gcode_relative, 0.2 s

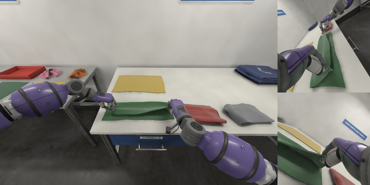R 553 -188 854, 61 0 -79, 79 0 61, 0, tips 19 43 123, 21 59 125, 4 58 125, -12 53 122. L 541 169 851, 3 -10 -99, -31 95 -11, 0, tips 16 -42 123, 20 -57 126, 4 -56 125, -13 -51 121. Base. Head 0 40. Camera 182 0 1287, 76 0 -65, 0 -100 0

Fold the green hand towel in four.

T1 G91 G1 X-2.0 Y0.0 Z-0.5 A0.0 B0.0 C0.0 S0.0
T2 G91 G1 X-1.5 Y0.0 Z-0.5 A0.3 B0.0 C-0.9 S0.0
